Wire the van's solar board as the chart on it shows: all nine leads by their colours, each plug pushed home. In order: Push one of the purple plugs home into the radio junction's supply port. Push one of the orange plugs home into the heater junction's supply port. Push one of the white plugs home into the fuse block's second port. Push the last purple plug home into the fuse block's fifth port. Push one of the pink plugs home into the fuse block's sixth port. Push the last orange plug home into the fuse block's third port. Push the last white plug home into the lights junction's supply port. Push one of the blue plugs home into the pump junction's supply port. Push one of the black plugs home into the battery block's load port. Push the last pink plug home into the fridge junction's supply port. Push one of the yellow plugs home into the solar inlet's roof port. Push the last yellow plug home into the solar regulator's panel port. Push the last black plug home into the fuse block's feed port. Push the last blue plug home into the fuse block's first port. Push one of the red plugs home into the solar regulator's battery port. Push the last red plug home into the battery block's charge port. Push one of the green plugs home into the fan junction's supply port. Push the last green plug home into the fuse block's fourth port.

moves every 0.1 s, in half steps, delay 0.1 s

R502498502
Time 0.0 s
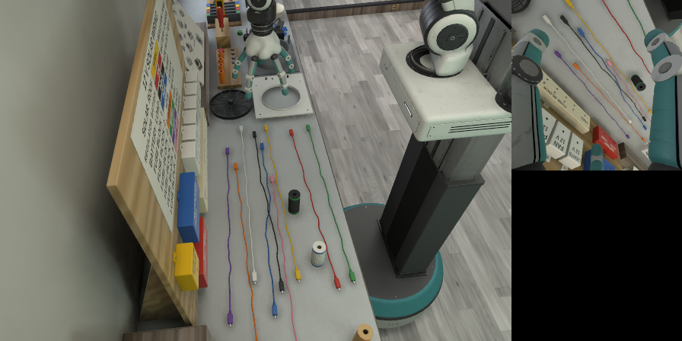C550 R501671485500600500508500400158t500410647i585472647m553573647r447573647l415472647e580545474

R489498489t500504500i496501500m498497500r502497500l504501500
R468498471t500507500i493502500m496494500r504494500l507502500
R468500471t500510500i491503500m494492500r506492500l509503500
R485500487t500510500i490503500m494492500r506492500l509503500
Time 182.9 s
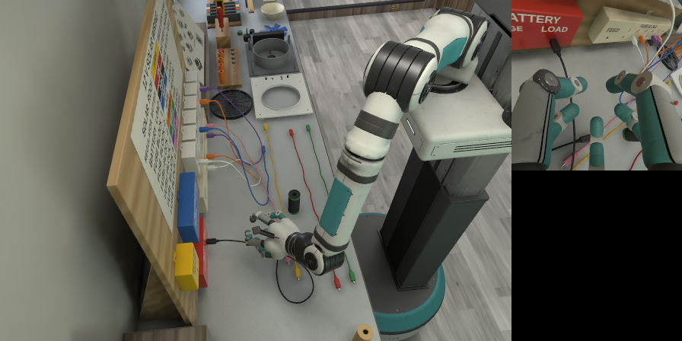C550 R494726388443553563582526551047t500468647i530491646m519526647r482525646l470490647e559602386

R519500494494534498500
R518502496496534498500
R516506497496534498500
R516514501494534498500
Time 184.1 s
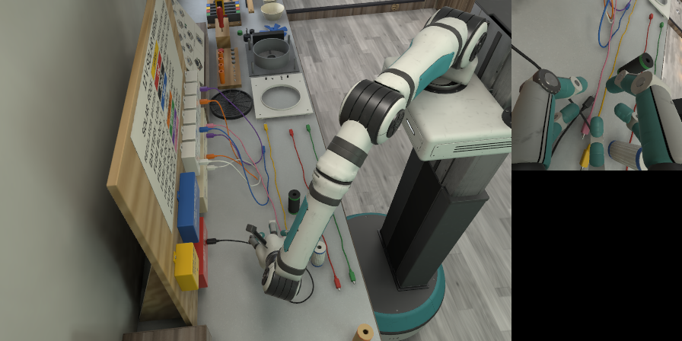C550 R503739388494561579596524488047t500468647i530491646m519526647r482525646l470490647e552623388

hold
R509518513500496496500
R516540525501494492500
R521552532501494492500
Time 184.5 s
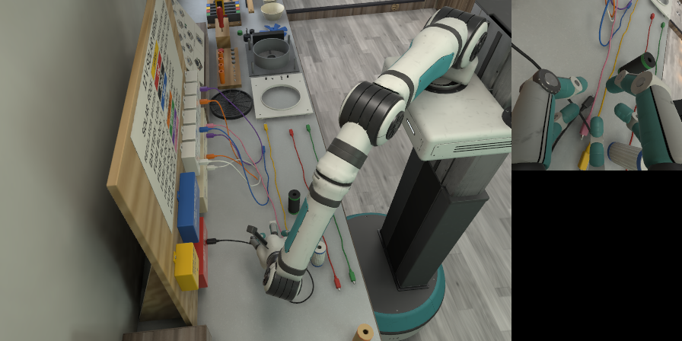C550 R504742390494561579597522490047t500468647i530491646m519526647r482525646l470490647e552624388

R521552532501492492500
R518552530500492496500
R512550523498494500500
R507542517
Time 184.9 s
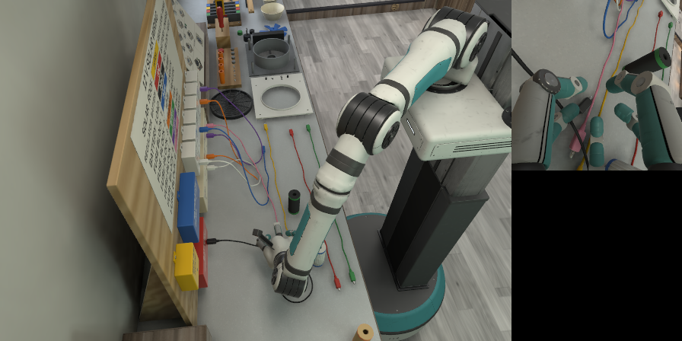C550 R508754396493561579598518495047t500468647i530491646m519526647r482525646l470490647e552630389

R501530510t500502500i499500500m499498500r501499500l502501500
R498516506t500505500i496501500m497495500r503496500l505503500
R498508506t500505500r499500500
Rt500505500i496501500m496495499l504504500
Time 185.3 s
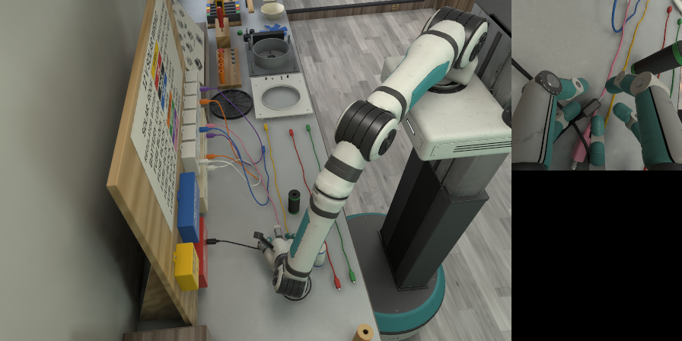C550 R508760398492562578598518496041t500472647i528491646m517523647r485524646l475489647e552636389

R502502504t500505500i495501500m496495500l504504500
R502502502t500505500l504504500
R502504502t500505500i495501500m497496500r497501501l504504500
Rt500505500i495502500m497495500l504504500
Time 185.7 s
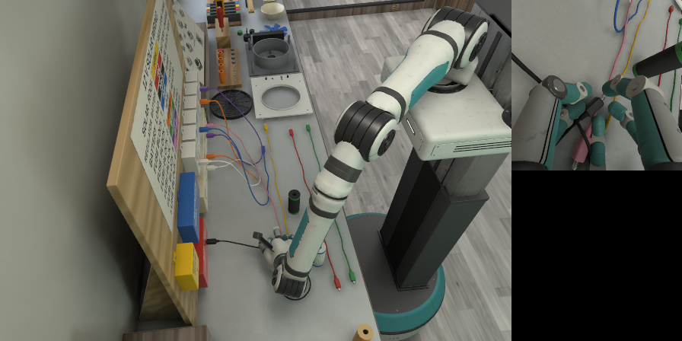C550 R507760398492562578598518496032t500478647i523492647m513518647r485524645l480491647e551636390

R504502504t500505500i495502500m497495500l504504500
R504502504502500500500t500505500i495502500m497496500l504504500
R504500504t500501499i498501499m498498498r498498500l501503499
R504494504t500498500i499500500m501502499r503490501l496502500
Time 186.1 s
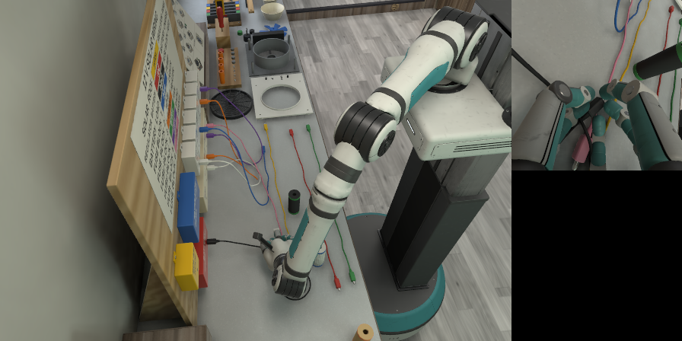C550 R507761398492562578598518496024t500484647i518494647m510513647r486524645l486492646e551637390

R504488502i501500500r504488501l494502500
R508476503r505489501l494502501
R512462503m501501501r504490499
R516450503500500504500l498504500
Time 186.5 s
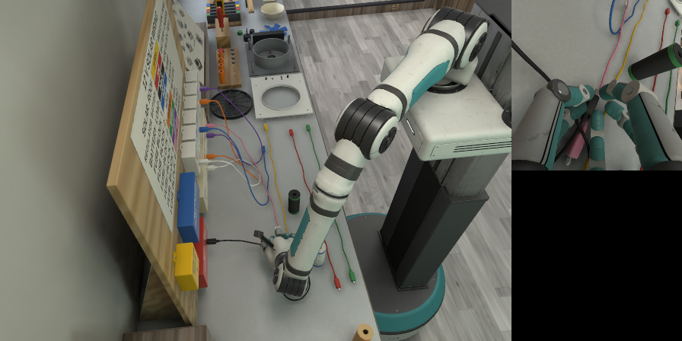C550 R508757398492561579598518496022t500481647i518494647m511515646r489517648l480491647e551634389

R520440504499500506500l500505499
R522434502499500508500r501494497l501506499
R522436502499500510500l503506499
R514460503r499495497l504507498
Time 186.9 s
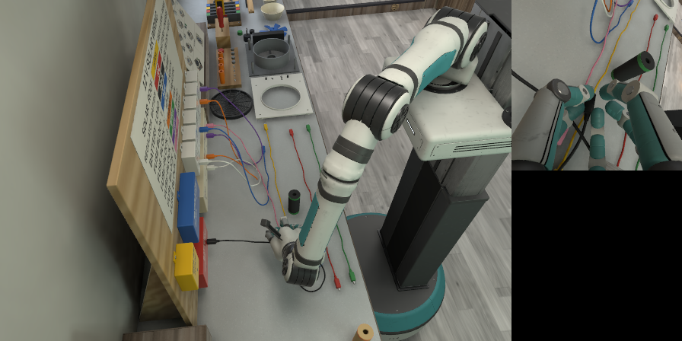C550 R512744398489561578597523496020t500481647i518494647m511515647r492514647l477492648e553619388

R506486504r498496498l506507498
Rr497497499l507507497
Rr496497499l508507496
Rr495496499l508507496
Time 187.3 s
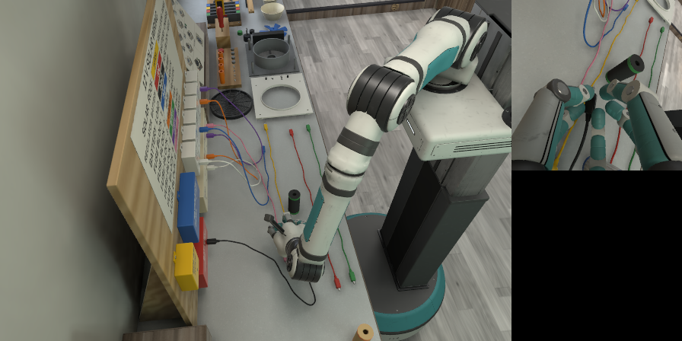C550 R513741398488561578597524496020t500481647i518494647m511515647r492514646l478493649e554614387

Rr495496499l509507496
Rr495495499l509507495
Rr495495498
Rr495494498l508507495
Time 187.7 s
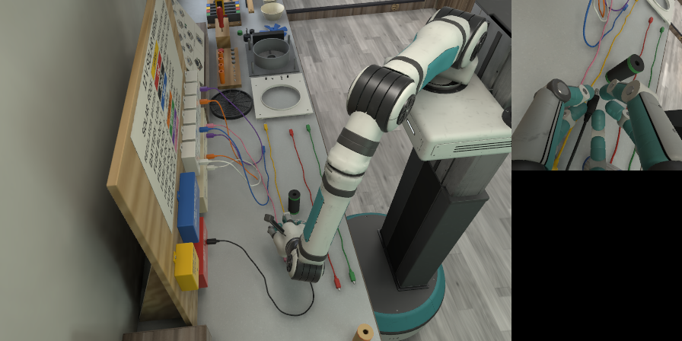C550 R513741398488561578597524496022t500481647i518494647m511515647r490517647l480494648e554614387

Rr495493498
Rr496492498l507507496
Rr497491498
Rl506507496
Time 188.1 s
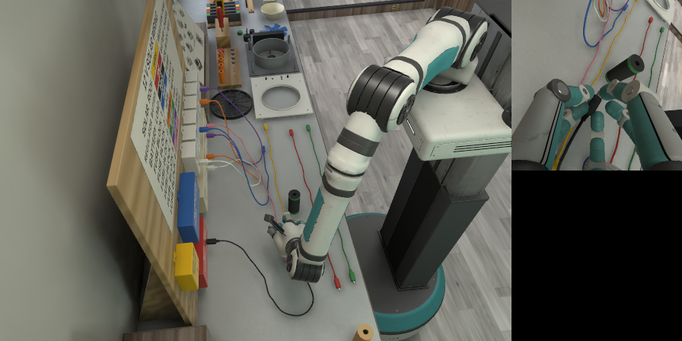C550 R513741398488561578597524496024t500481647i518494647m511515647r488518647l483493646e554614387

Rr498490497
Rr499489497l504508497
Rr500489496l502508497
Rr501488496l501509498
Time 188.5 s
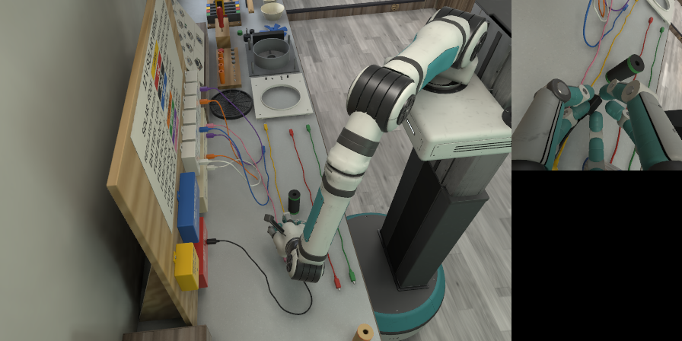C550 R513741398488561578597524496025t500481647i518494647m511515647r485518648l486493645e554614387

Rr502488495
Rr503487495l500509499
Rr504487495l499510499
Rr504487494
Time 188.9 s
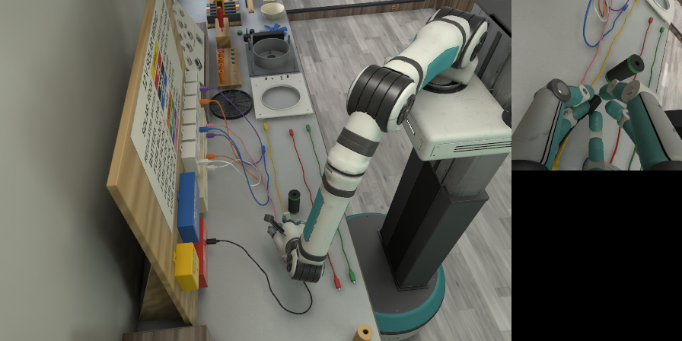C550 R513741398488561578597524496024t500481647i518494647m511515647r486518648l485493646e554614387

Rr505487494l499510499
Rr504486494l499511499
Rr504486494l499511499
Rr503486494
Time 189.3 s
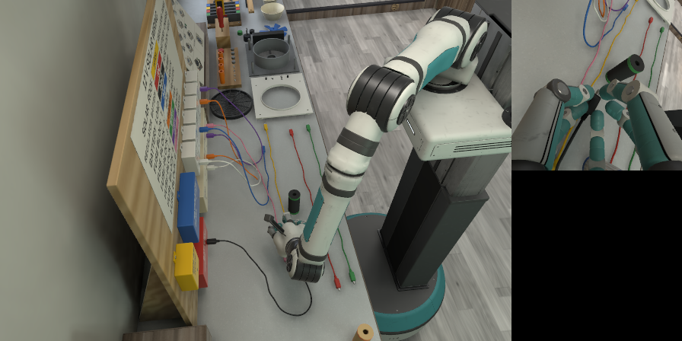C550 R513741398488561578597524496022t500481647i518494647m511515647r489516647l482493647e554614387

Rr501487494l502511497
Rr498489495l505510496
Rr498504502l502500499
Rr496509505l501496500
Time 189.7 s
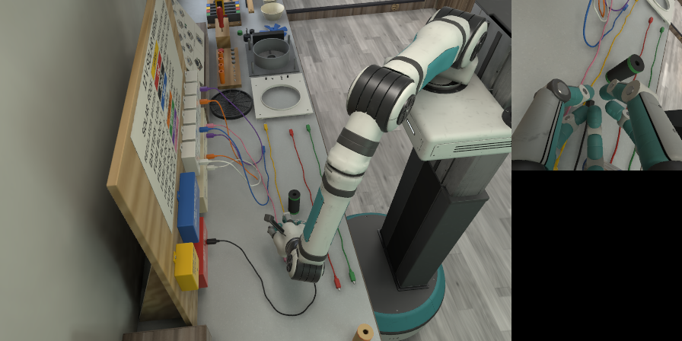C550 R513741398488561578597524496015t500481647i518494647m511515647r493505641l480502646e554614387

Rr496510505
Rl501497500
R500500502l501496500
R485508511498494500500l501496500
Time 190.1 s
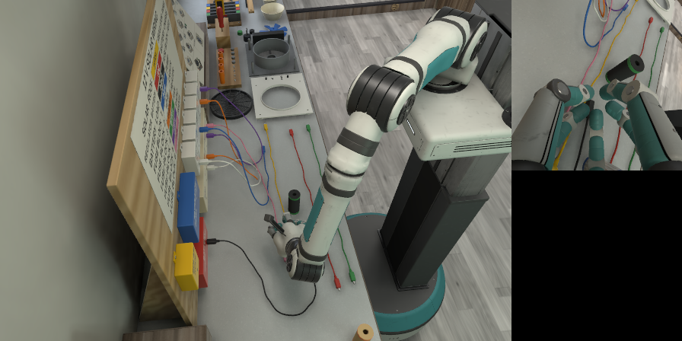C550 R513741398488561578597524496021t500481647i518494647m511515647r489514646l481498646e554614387

R468518523498484500500
R455528536500478500500
R446536542500476502500
R444538543500476502500
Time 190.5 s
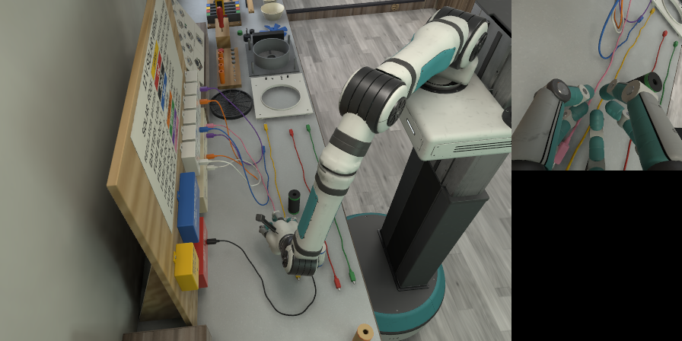C550 R505747404479561576597524508022t500481647i518494647m511515647r489515646l482494647e551616389

R447538540500476500500
R457538529498478500500
R470540518498482502500
R481532508500486502500
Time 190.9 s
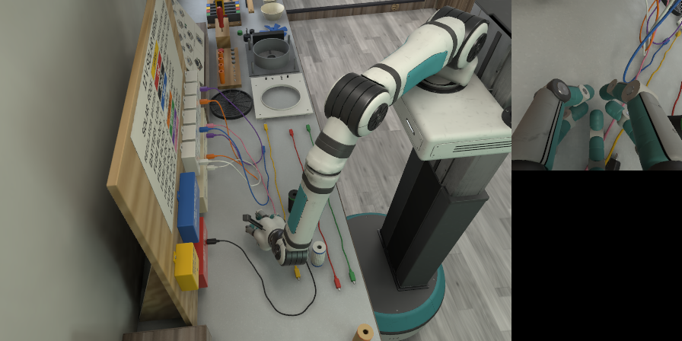C550 R493756411467562571594524524022t500481647i518494647m511515647r489515646l482494647e546623394

R488522505500490502500t500502500i499500500m499499500r501499500l501500500
R494512503t500505500i495501500m497496500r503497500l504501500
R500504502t500498500i501499500m501501500r499502500l499500500
Rt500493500i505498500m503505500r496505500l495498500
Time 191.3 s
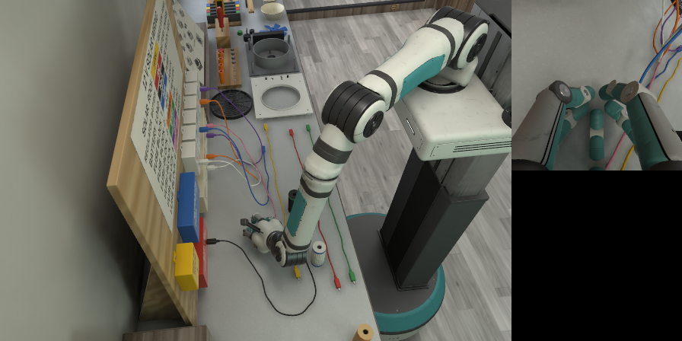C550 R491760412462561569593525529017t500484647i516495647m510514647r490514647l483494647e545628395

Rt500489500i510497500m506509500r494508500l490497500
R502496502t500489500i512497500m507510500r493509500l489496500
R502494502t500492500r495507500
R502492502i505498500
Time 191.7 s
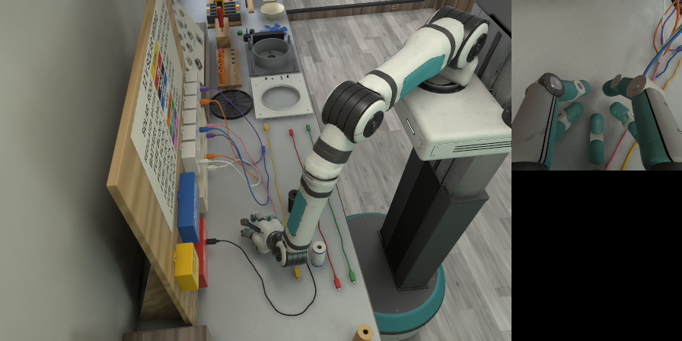C550 R491760411462561569592525529039t500472647i526492647m516522647r484522646l474491646e545628395

R502488502
R500472500l499500500
R498454496
R497446490
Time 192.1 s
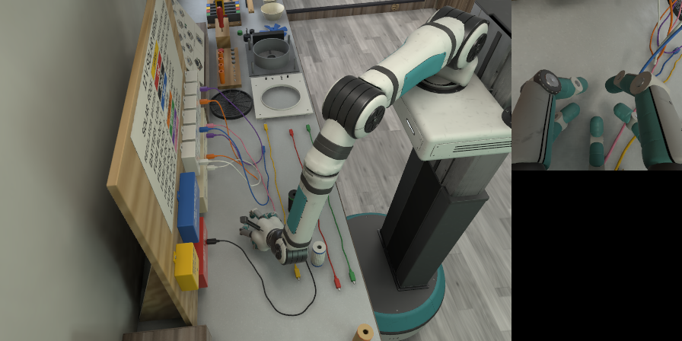C550 R491756411462561569592525529045t500469647i529490647m518525647r482525646l471490646e545625395

R496444482
R492446477
R490446475
R490446473
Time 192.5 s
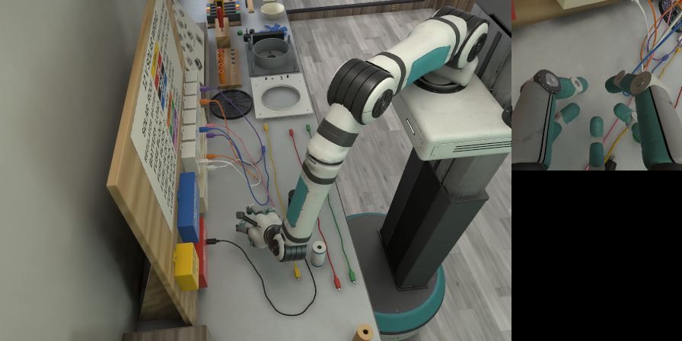C550 R489744407462561569592525529045t500469647i529490647m518525647r482525646l471490646e547615394

R490448473
R492452477
R494458481
R497474490
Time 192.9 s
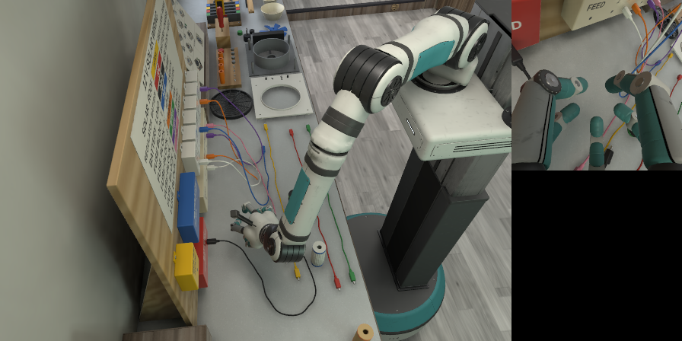C550 R487733401462561569592525529045t500469647i529490647m518525647r482525646l471490646e549608394

hold
R502498502
hold
R504498502500498500500
R514496503500488500500
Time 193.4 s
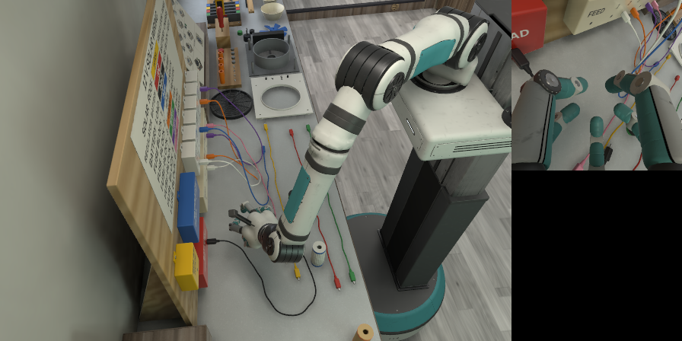C550 R486731399462561569592525529045t500469647i529490647m518525647r482525646l471490646e549606394

R526496504500478500500
R532494503500470500500
R534494505500464500500
R530496506500462500500
